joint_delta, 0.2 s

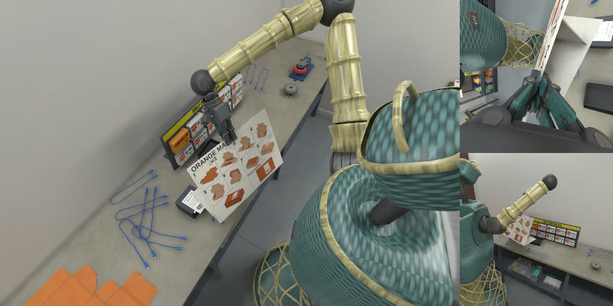R joints 154 45 29 119 -28 -81 -29, 509 -237 1226, -45 20 -87, 79 -37 -49, 3. Torso joints 710. Base. Camera 283 292 1912, 24 -54 -81, -94 -35 -4

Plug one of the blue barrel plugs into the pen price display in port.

R489485508492511512507497 B500500500
